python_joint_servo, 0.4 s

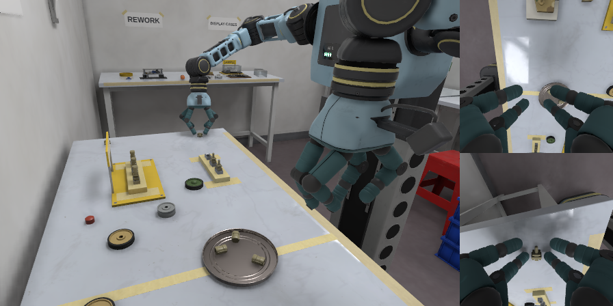R joints 46 87 -72 111 91 -59 -147, 380 -361 15, 5 24 -97, -97 23 0, 34, tips 19 -25 110, 19 25 110, -19 20 131, -19 -20 131. L joints 119 78 -121 115 -86 85 37, 412 347 155, 0 0 -100, 100 3 0, 34, tips 19 25 110, 19 -25 109, -19 -20 131, -19 20 131. Torso joints 685. Base. Camera 647 564 343, -36 -85 -40, -93 37 4
right.servo_j([0.808, 1.527, -1.253, 1.942, 1.591, -1.026, -2.563])
right.gripper.move(0.034)
right.move_thumb(0.019, -0.025, 0.110)
right.move_index(0.019, 0.025, 0.110)
right.move_middle(-0.019, 0.020, 0.131)
right.move_ring(-0.019, -0.020, 0.131)
left.servo_j([2.070, 1.364, -2.105, 2.013, -1.501, 1.490, 0.646])
left.gripper.move(0.034)
left.move_thumb(0.019, 0.025, 0.110)
left.move_index(0.019, -0.025, 0.109)
left.move_middle(-0.019, -0.020, 0.131)
left.move_ring(-0.019, 0.020, 0.131)
torso.move(0.685)
base.move(0.000, 0.000, 0.000)

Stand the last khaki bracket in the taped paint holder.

right.servo_j([0.804, 1.524, -1.255, 1.939, 1.586, -1.019, -2.564])
right.move_middle(-0.019, 0.016, 0.132)
right.move_ring(-0.019, -0.016, 0.132)
left.move_middle(-0.019, -0.019, 0.131)
left.move_ring(-0.019, 0.019, 0.131)
